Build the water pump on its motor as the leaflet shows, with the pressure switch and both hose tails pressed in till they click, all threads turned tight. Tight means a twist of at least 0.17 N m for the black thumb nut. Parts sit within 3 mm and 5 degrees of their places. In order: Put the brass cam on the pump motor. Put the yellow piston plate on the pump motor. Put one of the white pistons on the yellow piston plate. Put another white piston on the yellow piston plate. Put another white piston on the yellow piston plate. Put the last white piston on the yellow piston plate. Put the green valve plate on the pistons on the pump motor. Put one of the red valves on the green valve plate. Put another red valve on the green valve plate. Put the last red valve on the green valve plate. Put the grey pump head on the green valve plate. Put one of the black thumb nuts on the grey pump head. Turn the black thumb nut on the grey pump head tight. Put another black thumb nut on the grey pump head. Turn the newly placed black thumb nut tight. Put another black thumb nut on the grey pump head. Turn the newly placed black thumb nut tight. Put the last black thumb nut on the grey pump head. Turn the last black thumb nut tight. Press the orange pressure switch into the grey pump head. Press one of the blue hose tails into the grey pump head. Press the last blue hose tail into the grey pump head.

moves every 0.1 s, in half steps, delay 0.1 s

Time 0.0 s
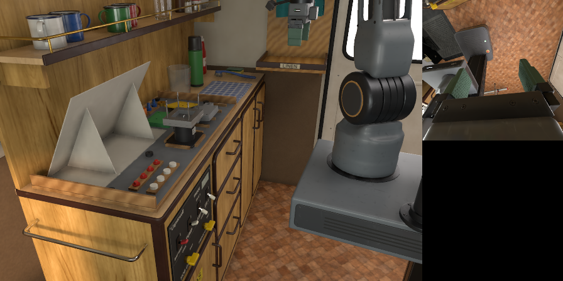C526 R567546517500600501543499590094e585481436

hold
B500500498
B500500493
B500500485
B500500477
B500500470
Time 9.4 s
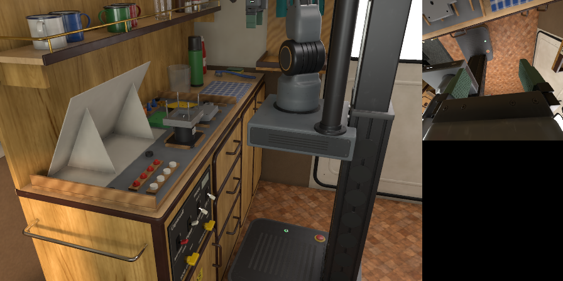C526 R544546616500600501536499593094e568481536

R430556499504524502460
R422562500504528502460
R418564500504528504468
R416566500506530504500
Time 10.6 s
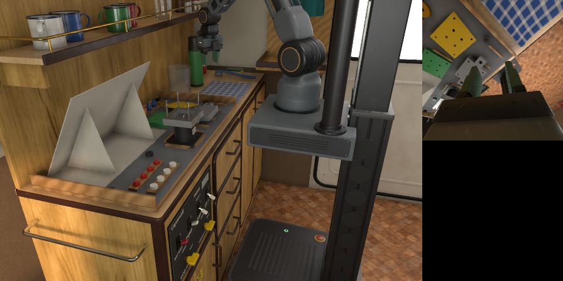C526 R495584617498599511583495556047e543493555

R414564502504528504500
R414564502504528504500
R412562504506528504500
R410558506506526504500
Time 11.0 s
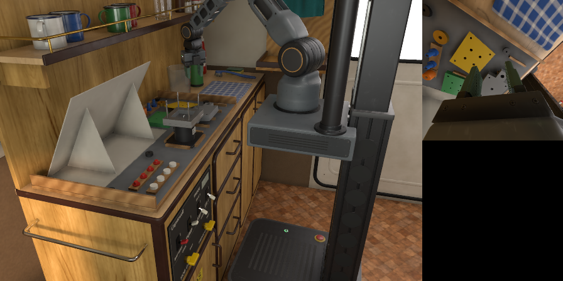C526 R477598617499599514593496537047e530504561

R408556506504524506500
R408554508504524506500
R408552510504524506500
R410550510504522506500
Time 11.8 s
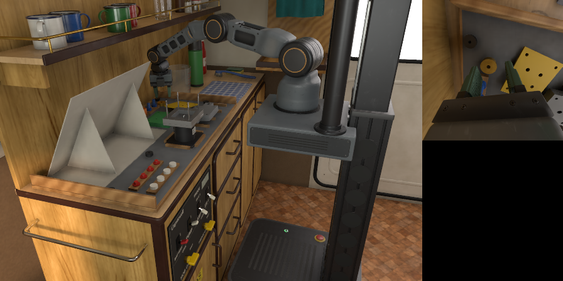C526 R441619620499598520600500505047e508542565

R498498502
R500500502
hold
hold
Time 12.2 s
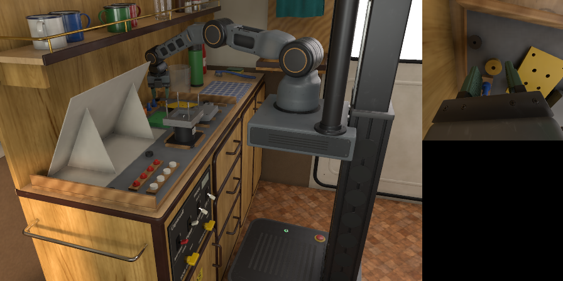C526 R440620620499598521600500504047e507544565

hold
R500520502
R500538502
R500540502
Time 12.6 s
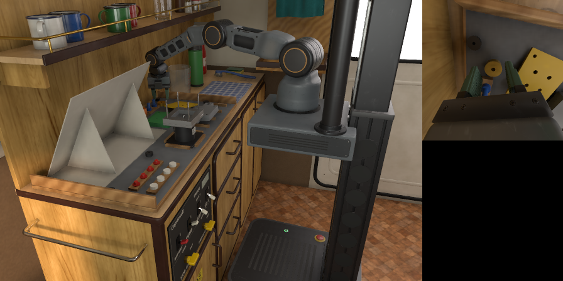C526 R440623620499598521600501504047e507545565

R498528502
R500514500
hold
R500500500
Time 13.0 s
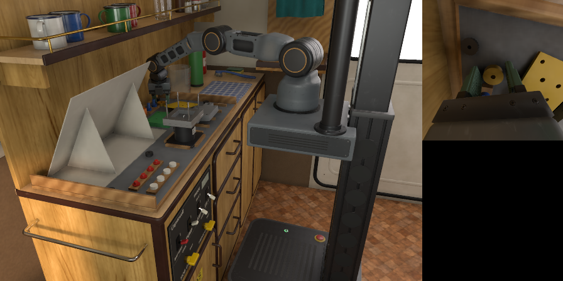C526 R440628620499598521600500504047e507551566

hold
R500500500
R500500500500502500484
hold
R500500500500500500500
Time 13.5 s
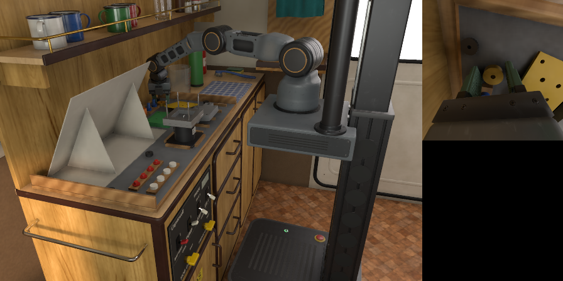C526 R440628620499598521600501503047e507551566

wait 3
R500500500500500500493
hold
R500496500500500500504
R500486500
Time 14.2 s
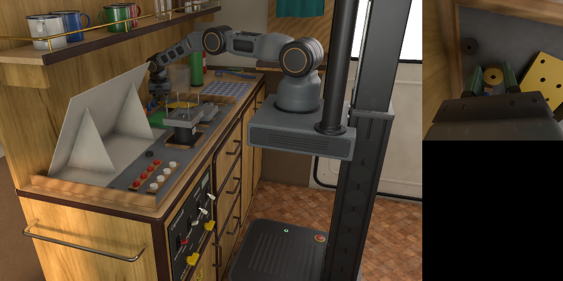C526 R440628620499598521600501503036e507551566

R502472496500498500500
R513460477500490500500
R530454453500482500500
R543454432500474500500
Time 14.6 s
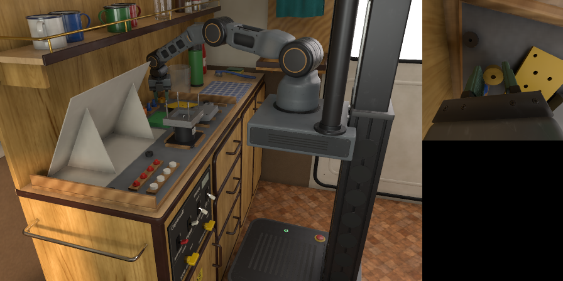C526 R442622617498598521600501508036e507543565

R552460418498470498500
R556466411498466498500
R558466409498466498500
R558466409498466498500
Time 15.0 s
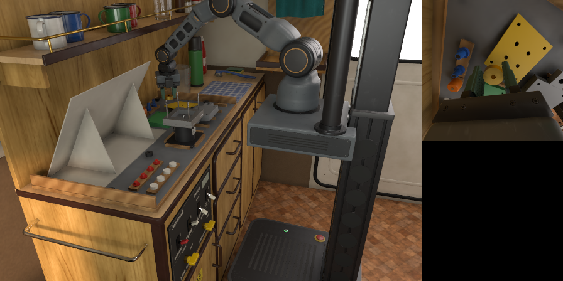C526 R452614600493598520595500531036e514518557

R556466409498466498500
R556466409498464498500
R556466409498464500500
R556466409498466500500
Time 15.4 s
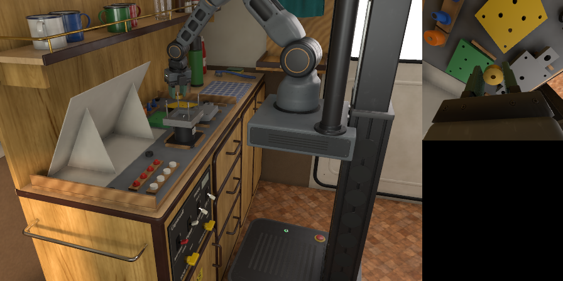C526 R464607580489598517584500554036e524501546

R556466409498466498500
R552468408498464498500
R546470404498464498500
R531478398498462498500
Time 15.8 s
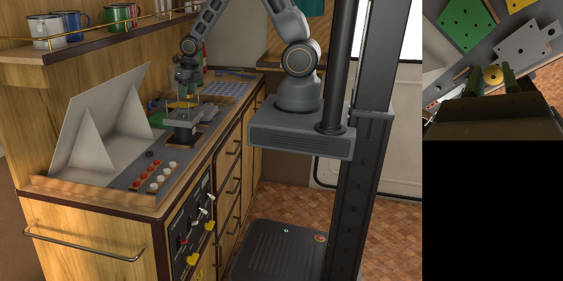C526 R476600560485598513567501574036e536490536

R515486393498462500500
R493498392500462502500
R477506393500464502500
R470510407500470500500
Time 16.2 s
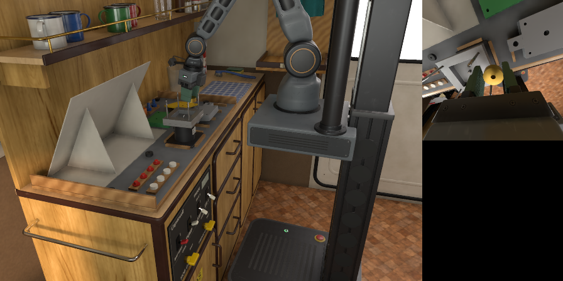C526 R478597538481598509544500590036e543485527

R471510427500478500500
R480506457500486502500
hold
hold
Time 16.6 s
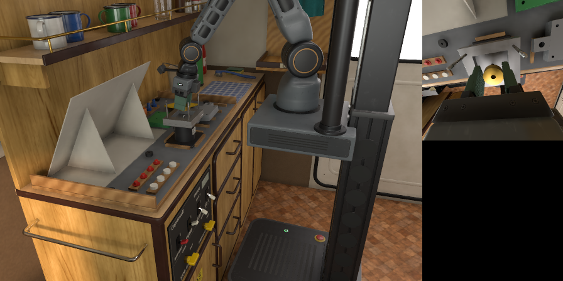C526 R473599525479598507531500595036e539487522

hold
hold
R500500500
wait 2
R498514500
R496528498500500498500
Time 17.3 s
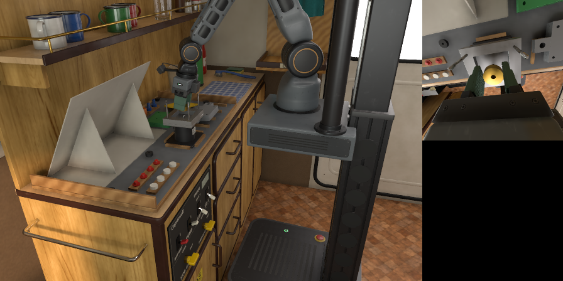C526 R473599525479598506531500595036e539487522

R496528498
R500520500
R502514502
R502512500
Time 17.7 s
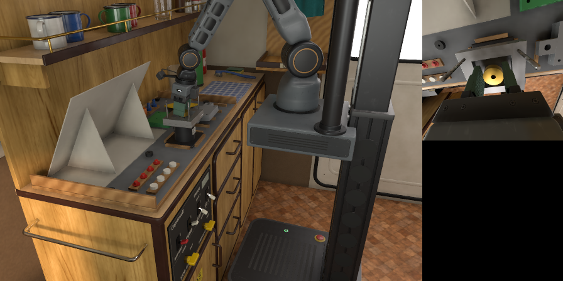C526 R472605525480598506531500595036e534489522

R500512500
R500512500
hold
R500502500
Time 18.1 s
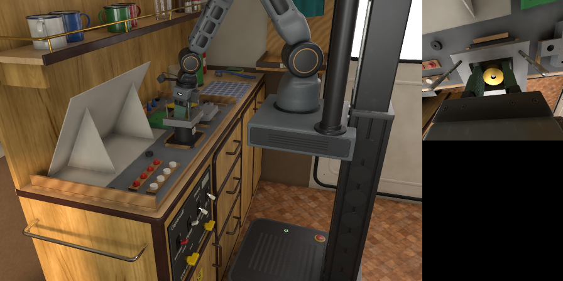C526 R472608525480598506531500595036e532491522

hold
hold
R500502500500500500510
R500502500500500500508
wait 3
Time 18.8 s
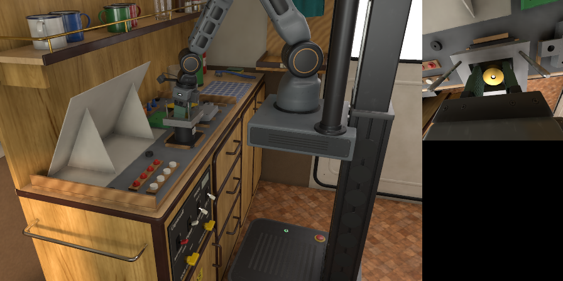C526 R472608525480598506531500595042e532491522

hold
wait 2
R500490500
R500474500
R500470500
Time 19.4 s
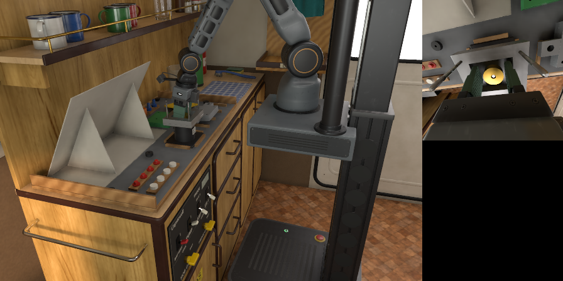C526 R472606525480598506531500595044e532490522

hold
hold
hold
R499494482502490498475
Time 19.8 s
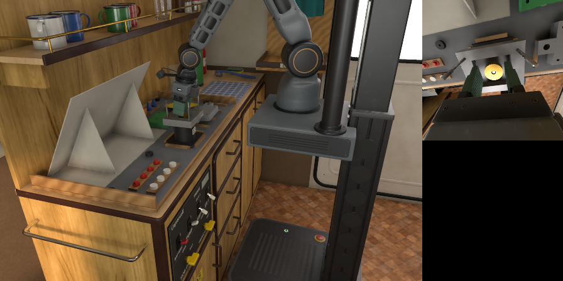C526 R472603525480598506531500595044e535489522

R496486460502476494500
R489484436502464490500
R482488419501456486500
R476504407501452486500
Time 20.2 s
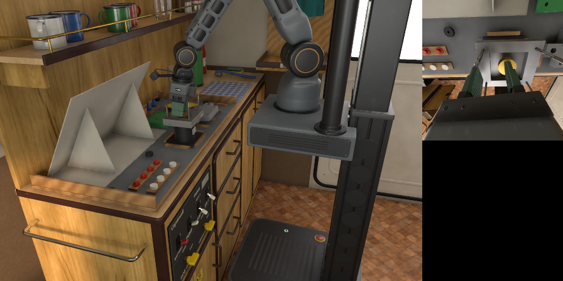C526 R470601515484599504512497599044e535489519

R472520405501452486500
R466538411501456488500
R462552416500462490500
R460562422498466492500
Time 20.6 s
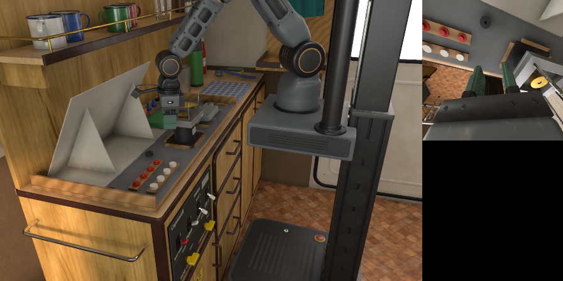C526 R464606495493600502477496597030e526495511

R461564426498470492500
R467556439498476494500
R474542453498480496500
R485522475
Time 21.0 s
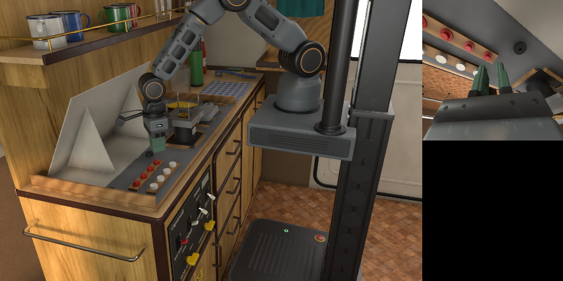C526 R456619481499600500457499591019e515509502

hold
hold
R500500502500500500500
hold
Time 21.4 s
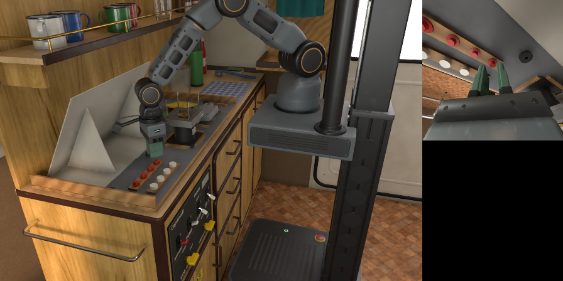C526 R455620478499600500455500589019e512512500

hold
hold
R502518502
R502534500
R500536500
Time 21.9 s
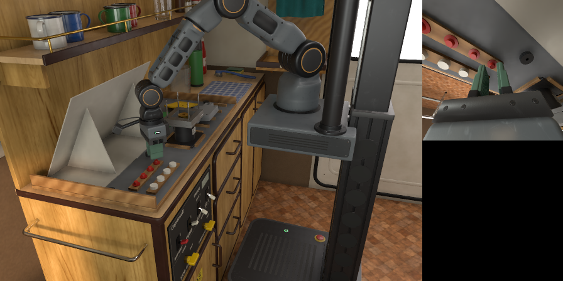C526 R455623479500600500455500589019e512513500

R500526500
hold
R500504500
R500500500
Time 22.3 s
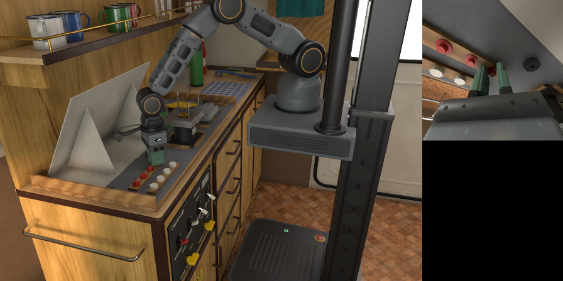C526 R455627478499600500455500589019e510516499

hold
R500500500498500500490
hold
R500500502500500500500
hold
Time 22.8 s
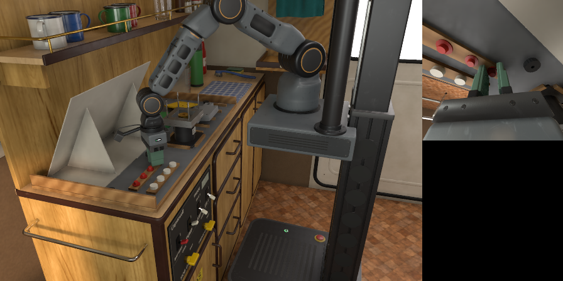C526 R455628478499600499455500589018e510516499

hold
R500500500500500500497
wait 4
R500498500
R500486500
R502472502500502500500
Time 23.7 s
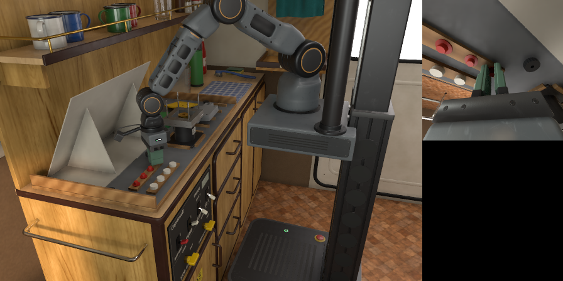C526 R455627479499600500455500589011e510516499

R509454518498512500500
R518442537498522500500
R527436557496532500500
R531436569496540500500
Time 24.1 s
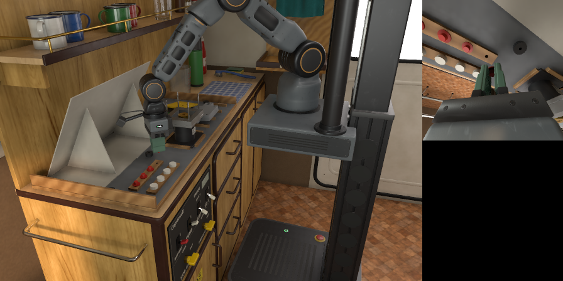C526 R458617484499600498465501594011e514509502

R533438575496544500500
R536442576496542498500
R536450580496538498500
R534460587496532498500
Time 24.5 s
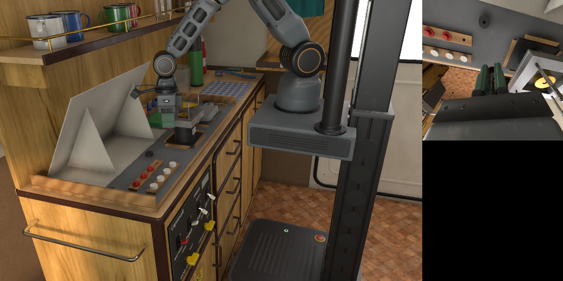C526 R465604500498600495495505600011e524497512

R532474593498528500500
R530486597498522500500
R531496599498518498500
R529502601500514498500
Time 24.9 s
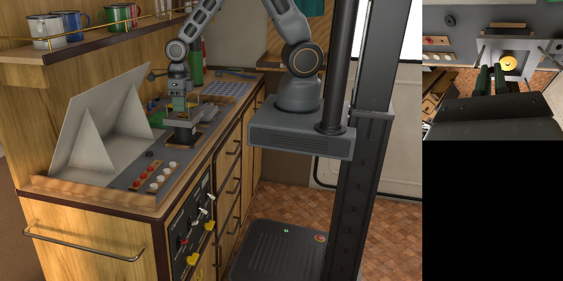C526 R472599520497600493514508599011e533490522

R523506601500514498500
R517510601498516500500
R511516602498518498500
R505520602498518498500
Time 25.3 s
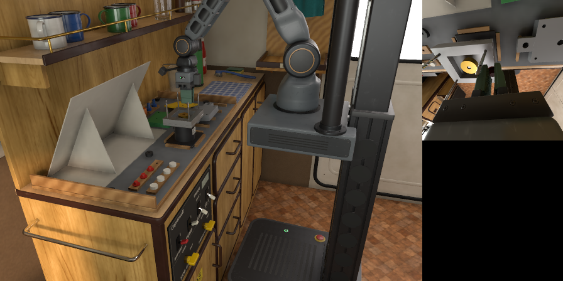C526 R477600541496600492526509596011e535489530

R497524600498520498500
R491526601498524498500
R487528601498524498500
R485530601498524498500
